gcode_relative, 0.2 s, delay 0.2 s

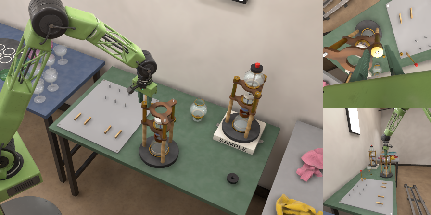R 721 -169 322, 0 0 -100, -30 96 0, 39. Base. Camera 6 -1258 1556, 43 58 -69, 82 -57 4

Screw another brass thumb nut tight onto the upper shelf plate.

G91 G1 X-0.6 Y0.5 Z17.0 A0.0 B0.0 C0.0 S51.3
